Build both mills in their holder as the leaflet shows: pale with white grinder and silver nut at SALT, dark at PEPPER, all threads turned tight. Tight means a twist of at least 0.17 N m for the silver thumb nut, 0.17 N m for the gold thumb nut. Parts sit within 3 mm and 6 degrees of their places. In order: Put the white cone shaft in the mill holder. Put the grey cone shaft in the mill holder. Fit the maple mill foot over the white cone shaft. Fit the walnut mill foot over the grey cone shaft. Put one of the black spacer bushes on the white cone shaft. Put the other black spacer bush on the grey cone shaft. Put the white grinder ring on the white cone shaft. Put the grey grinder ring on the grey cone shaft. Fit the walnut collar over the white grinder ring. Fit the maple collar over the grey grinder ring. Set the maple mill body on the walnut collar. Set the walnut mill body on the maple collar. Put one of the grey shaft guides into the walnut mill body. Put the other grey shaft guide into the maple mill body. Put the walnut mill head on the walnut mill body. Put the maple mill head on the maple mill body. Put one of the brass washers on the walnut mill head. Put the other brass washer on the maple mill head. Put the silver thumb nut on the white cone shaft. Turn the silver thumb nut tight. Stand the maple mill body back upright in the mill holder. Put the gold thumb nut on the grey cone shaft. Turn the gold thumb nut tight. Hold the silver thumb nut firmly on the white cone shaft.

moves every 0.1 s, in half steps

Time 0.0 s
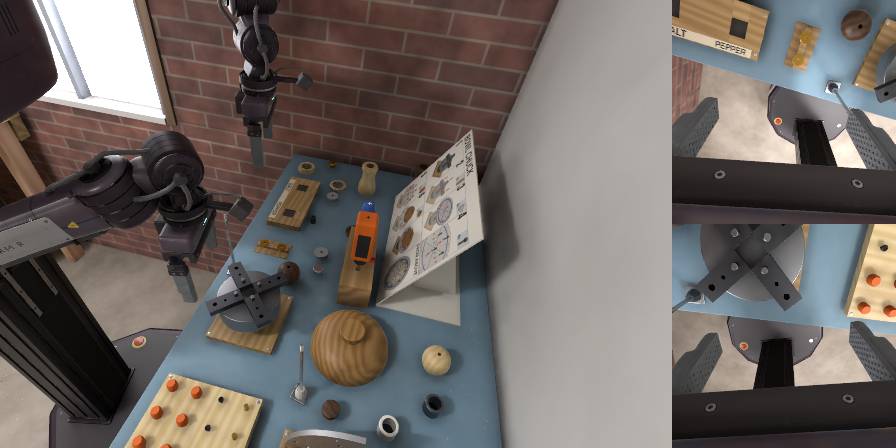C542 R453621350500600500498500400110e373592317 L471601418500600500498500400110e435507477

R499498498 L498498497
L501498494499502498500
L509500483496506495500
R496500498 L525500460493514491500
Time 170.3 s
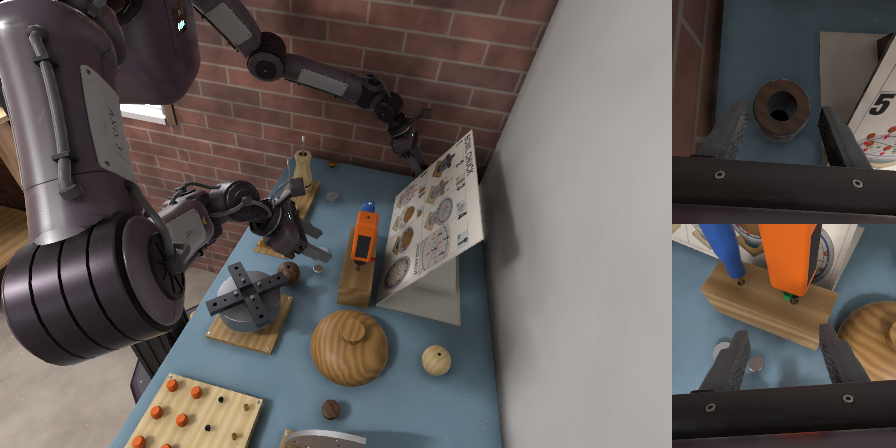C542 R506631378570567523531500405058e462554291 L580647481559579483472500404061e463574486

L513510497
L506504501
hold
L499500498
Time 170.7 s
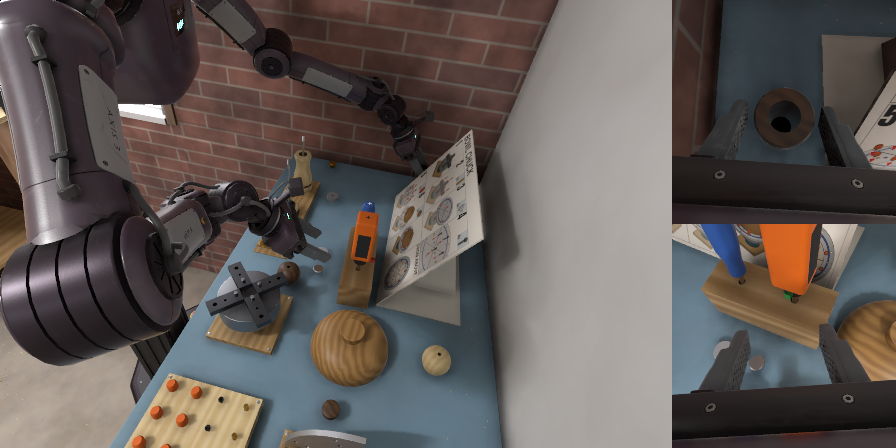C542 R505630378570567523531500405058e462554291 L581649481559579483472500404061e467572485

L499498498
L497498500500500500494
L496498501500500500494
L496498501500500500494
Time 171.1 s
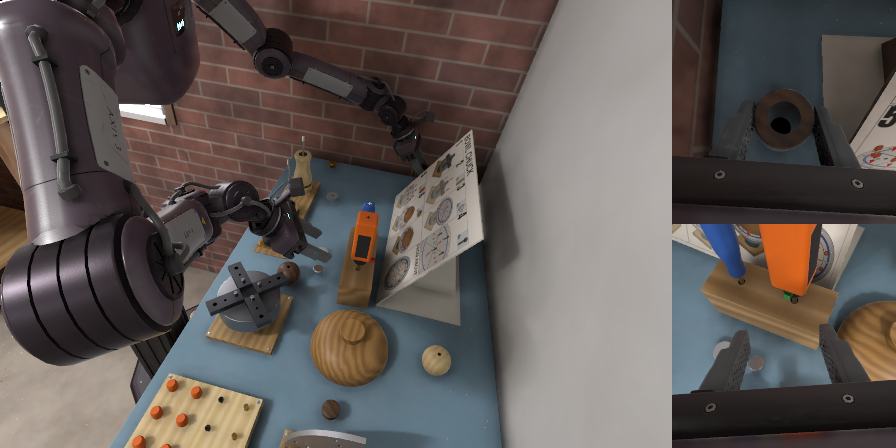C542 R505630378570567523531500405058e462554291 L582649481559579483472500404048e467572485

L497496500499500498494
hold
L497496500502500499494
hold
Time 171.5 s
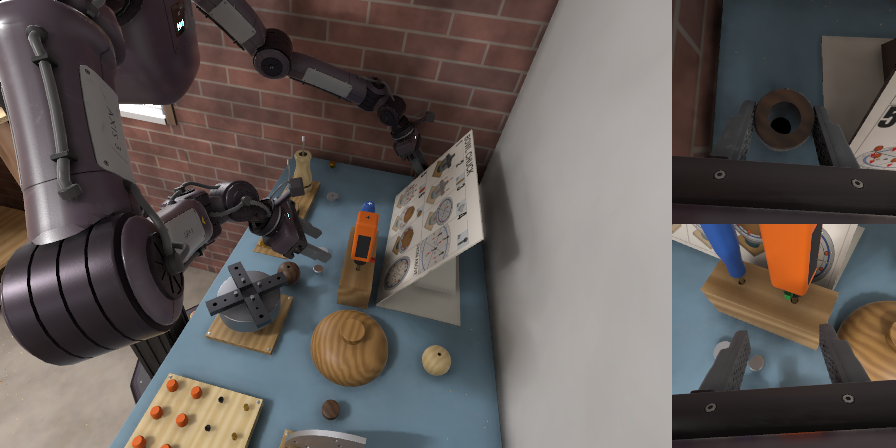C542 R505630378570567523531500405058e462554291 L582649481559579483472500404047e467572485

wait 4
L496496501
hold
hold
hold
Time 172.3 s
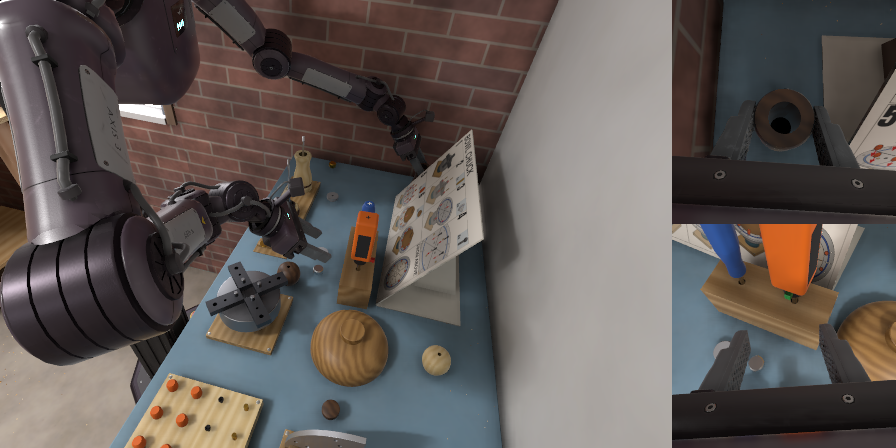C542 R505630378570567523531500405058e462554291 L581649481559579483472500404047e467572485

L496478498
L494456499
L484432499500498500500
L473416501498494501500
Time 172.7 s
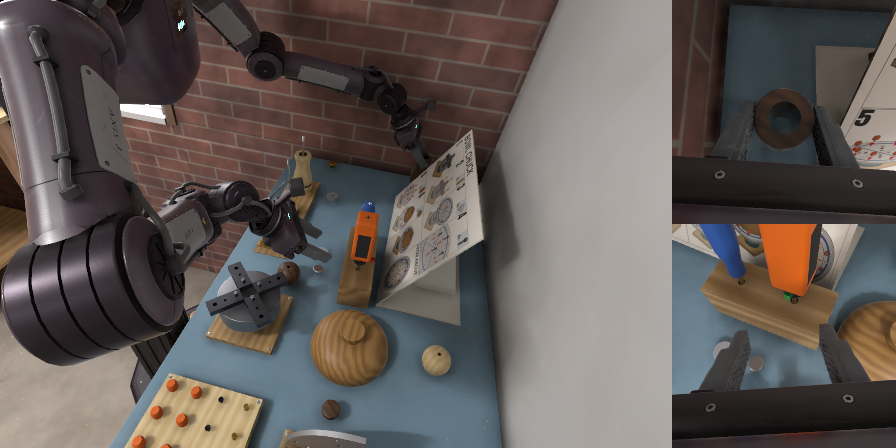C542 R505630378570567523531500405058e462554291 L579638481559579484473500404047e462575487

L464406500500492500500
L453406498500490500500
L436418496499484498500
L419434497499480498500
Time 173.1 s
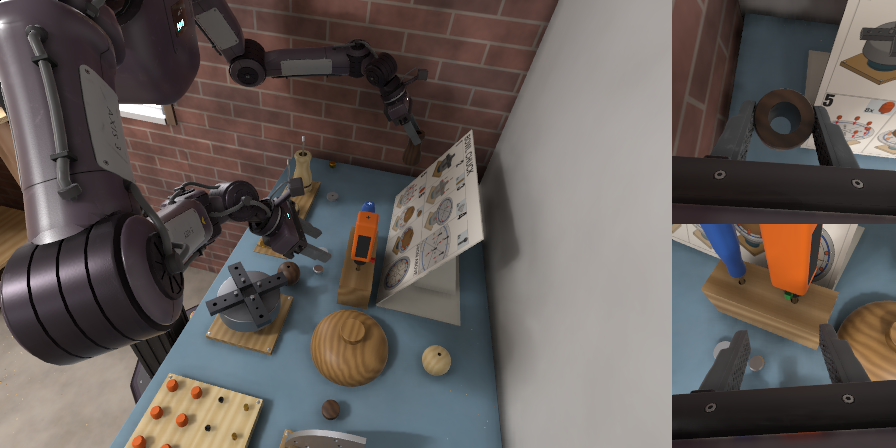C542 R505630378570567523531500405058e462554291 L568619480561578490483500401047e450580490

L406456497498476501500
L399472497498474501500
L395480495500474500500
L399484497500474500500
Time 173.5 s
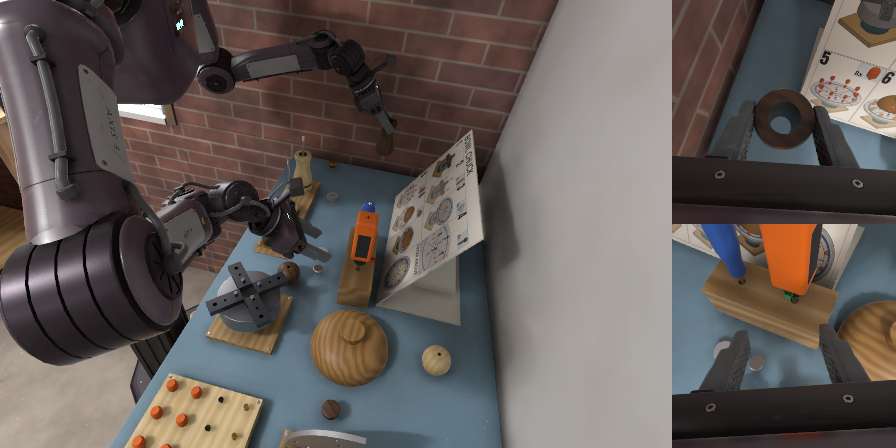C542 R505630378571567523531500405058e462554291 L545612480562579502502500400047e430586488

L419488497500480500500
L445492497500486500500
L473498498
L493500501
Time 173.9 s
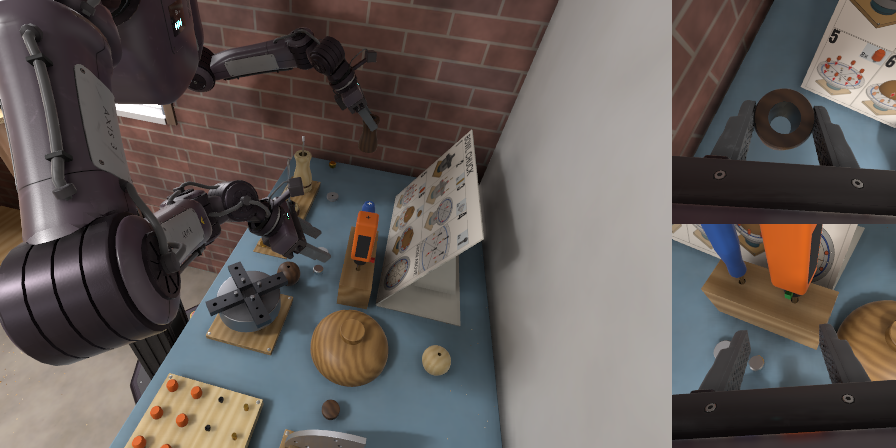C542 R505630378571567523531500405058e462554291 L536611479562578507511500401047e418586489

hold
hold
hold
hold
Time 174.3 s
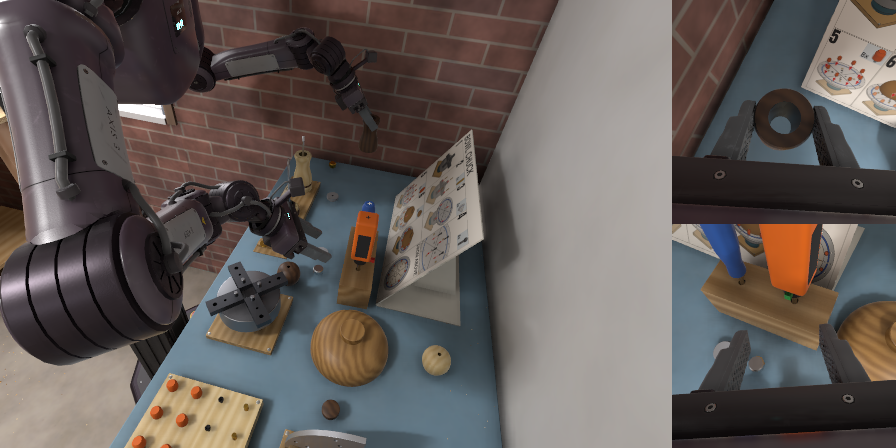C542 R505630378571567523531500405058e462554291 L536611479561579507511500401047e418586489

hold
L497500500
hold
hold
hold
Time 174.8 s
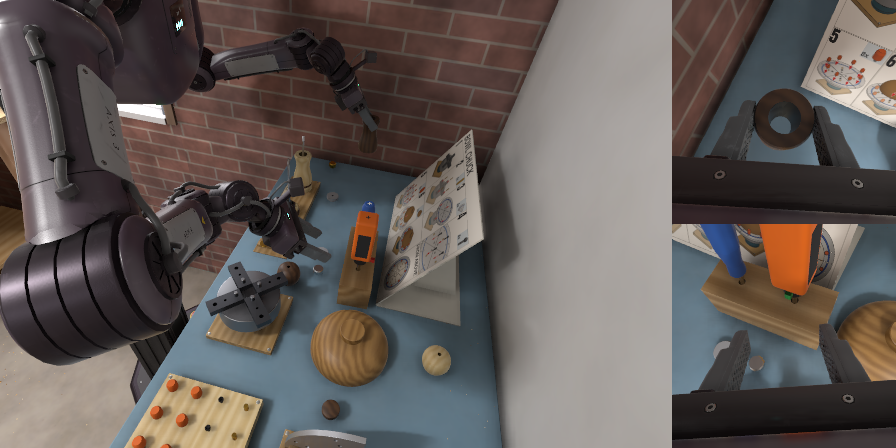C542 R505630378570567523531500405058e462554291 L536611479561579507511500401047e417586489

B499499504
B498496516
B495491533
B493487548
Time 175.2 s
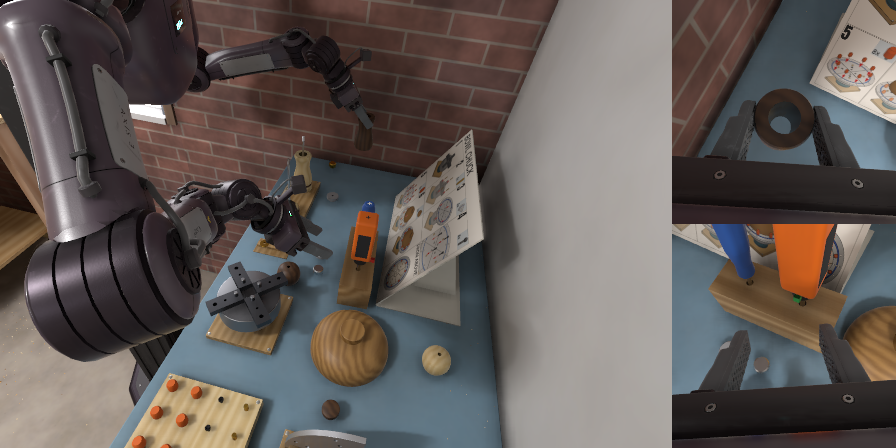C542 R506630381569567526535500407058e467554292 L531611484561579510516500401047e412586487

B491485558
B490483564
B490483564
B491484560
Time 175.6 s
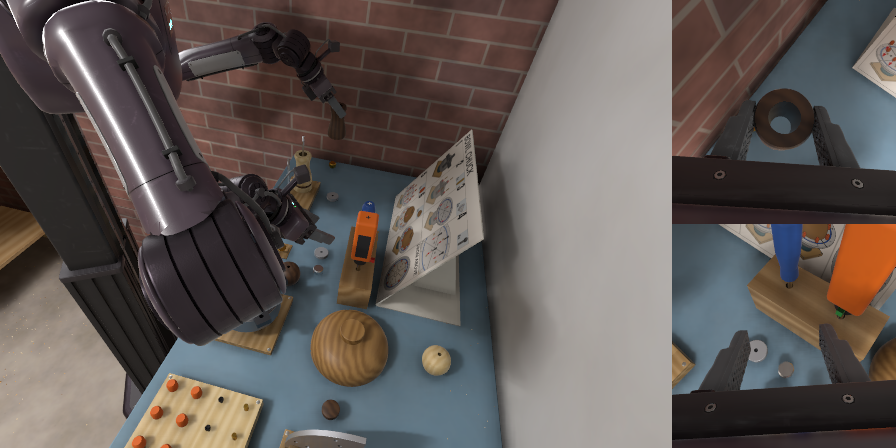C542 R505630391563567539553500415058e484554297 L510611497558579521534500406047e393586478

B493487551
B495490538
B497495521
hold
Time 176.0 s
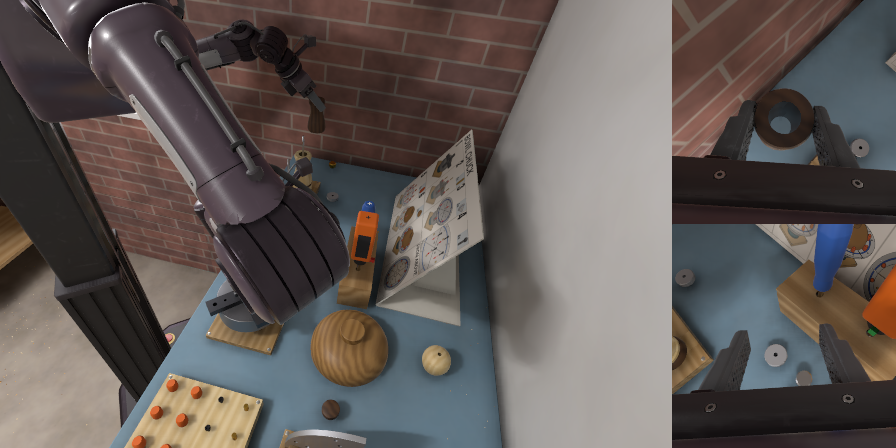C542 R504630398558567546562500422058e495554302 L497611503555579528546500411047e383586471

hold
hold
hold
hold
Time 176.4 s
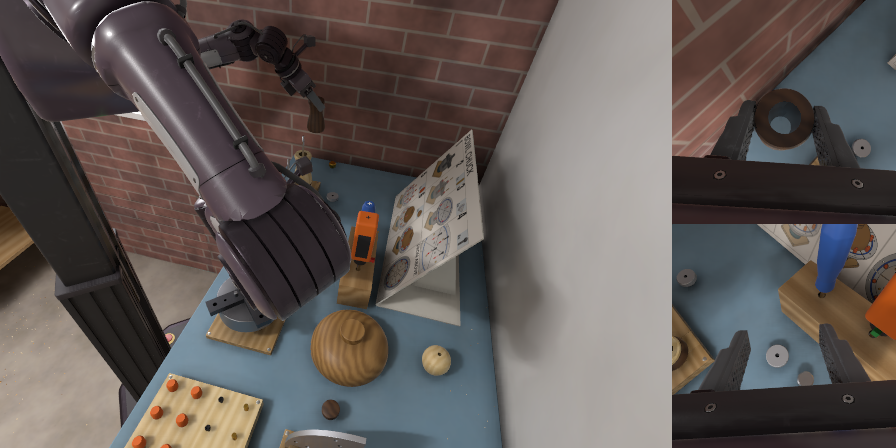C542 R504630398558567546562500422058e495554302 L497611504555579528545500411047e383586471

hold
L495486486500510500500
L490478475500522500500
L487476467500528500500
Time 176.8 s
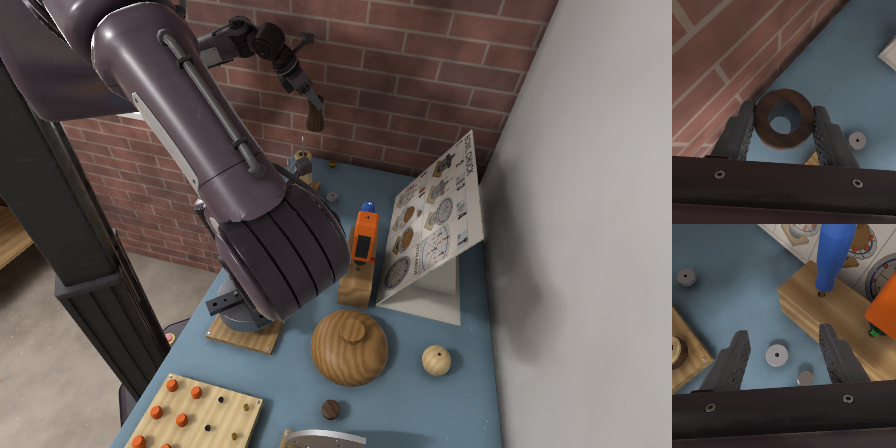C542 R504630398558567546562500422058e495554302 L496609501557579524538500407047e384588467

L486474463500532500500e538512468
L485472461500534500500e536504497
L485474461500534500500e523494533
L483476462500534500500e500482568
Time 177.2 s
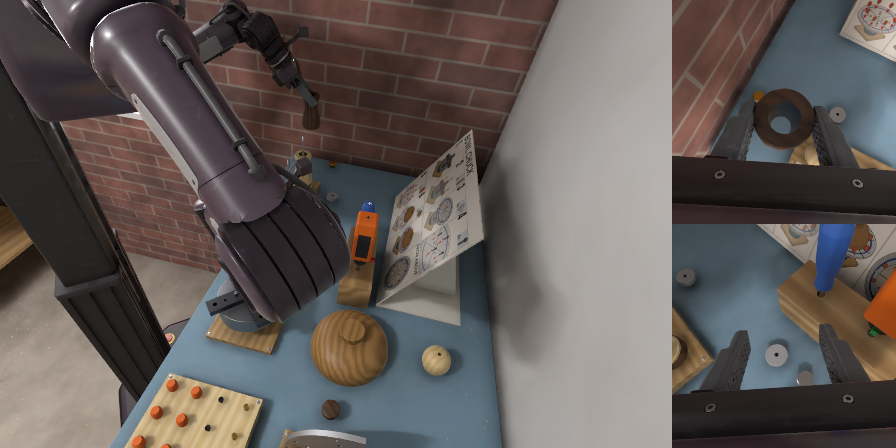C542 R504630398558567546562500422058e495554302 L493603492562578509514501401047e390589465

L483476462498534501500e478466596
L481478462498532501500e474456594
L481478462500532500500e476458577
L482482461500534500500e484462561
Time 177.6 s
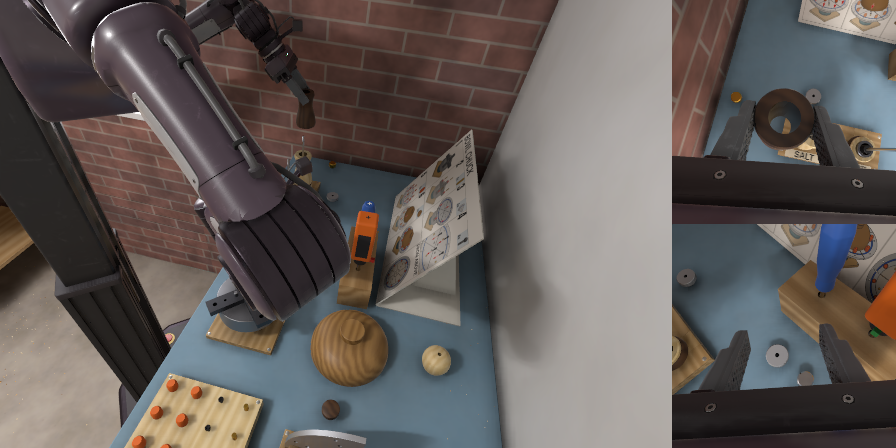C542 R504630398558567546562500422058e495554302 L490598484562578493489501401047e384581484

L484484459498534501500e489464551
L482486461500534500500e492468542
L481490459500534500500e493472536
L481492459500534500500e497470535
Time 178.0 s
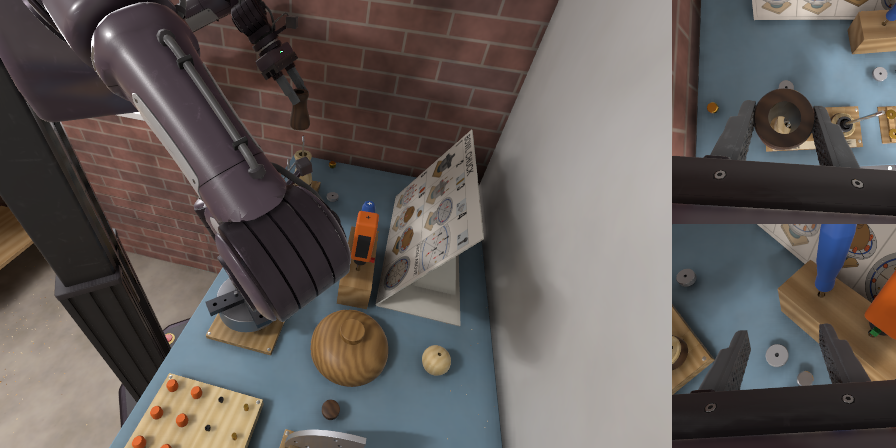C542 R504630398558567546562500422058e495554302 L486596475557579477463500407047e381574493

L481492462500534500500e497468535
L481496462500534500500e499468534
L481498462500532500500e502470532
L483498465500530500500e505472529
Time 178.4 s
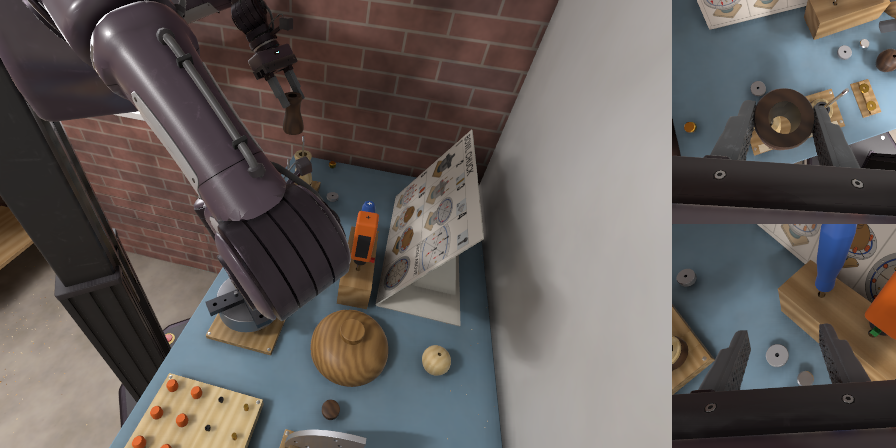C542 R504630398558567546562500422058e495554302 L482595467550579464441501420047e381567500

L484500469500526500500e505474526
L489500483500516500500e504484515
Le504496505
hold
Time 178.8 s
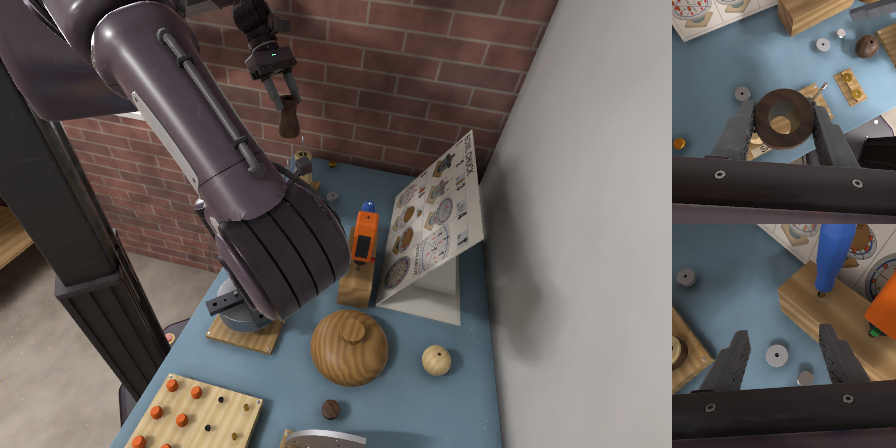C542 R504630398558567546562500422058e495554302 L480595463544579458431500428047e381563504

hold
L500498480e505496506
L503500458e510490513
L504500436e519484515
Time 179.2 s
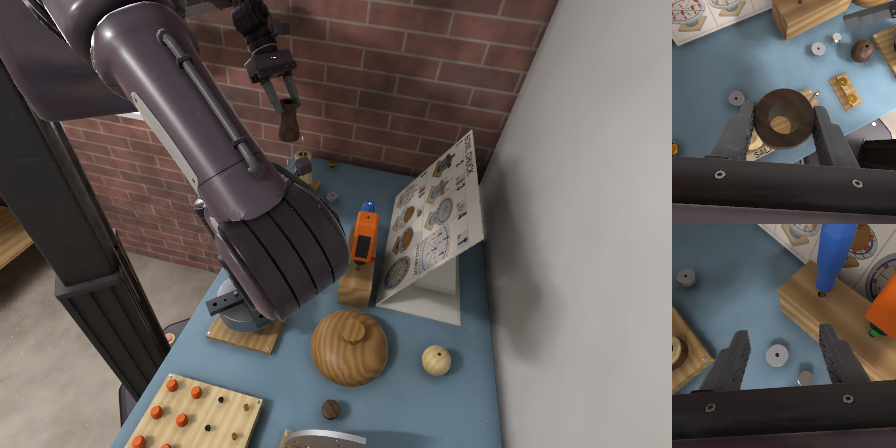C542 R504630398558567546562500422058e495554302 L481596457544579458431500428047e383562505

L503500422e529488515
L504508421497500500500e534510499
L503520429
L501546456
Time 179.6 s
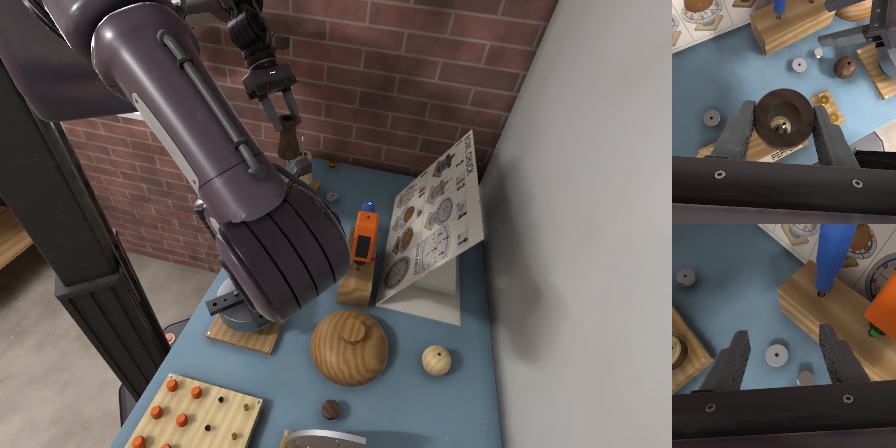C542 R504630398558567546562500422058e495554302 L482599440544579457431500428047e389564505

L498574481
L496592495
L496596501
L497594502
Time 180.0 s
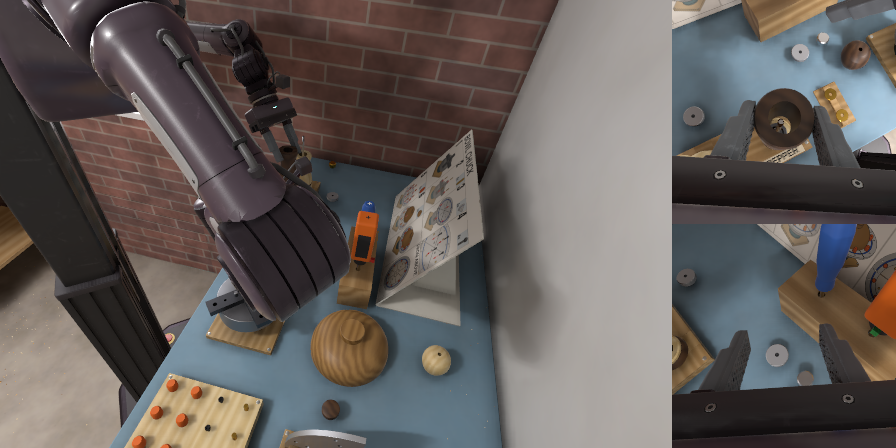C542 R504630398558567546562500422058e495554302 L482620439544579457431499428047e383569500

L498592501
L498574501
L498552501
L496532501
